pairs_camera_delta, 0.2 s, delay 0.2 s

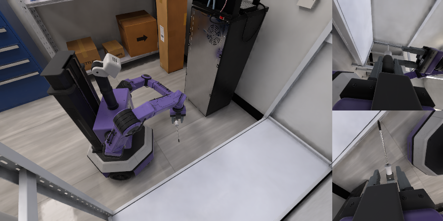R 72 67 1038, 2 65 76, -100 6 -2, 47. L 69 57 1125, 7 75 -65, -2 -65 -76, 30. Base. Camera 1312, -3 -65 -76

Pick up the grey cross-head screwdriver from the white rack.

R: position x=+0 y=-5 z=-17 rotation rx=-0.4 ry=+0.2 rz=-0.2 | L: position x=+0 y=+0 z=+0 rotation rx=+0.0 ry=+0.0 rz=+0.0 grip=-10 | base forward=+0 left=+0 turn_left=+0.0
